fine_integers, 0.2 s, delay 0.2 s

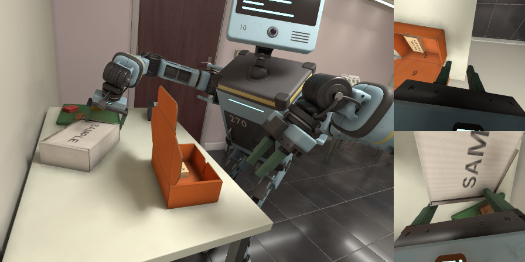R 615 -334 894, 5 -33 -94, 83 -52 22, 110. L 554 269 1006, 35 -30 -89, 55 83 -7, 38. Base. Camera 1001 445 1253, -71 -59 -38, -68 72 16
61461,-33407,89384,24862,13281,-1599,11000,55351,26942,100558,7487,25861,-2780,3758,0,0,0

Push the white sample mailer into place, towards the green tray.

59437,-32221,89054,26941,9998,-1485,10962,55374,26918,100569,7486,25863,-2777,3758,15,2,5
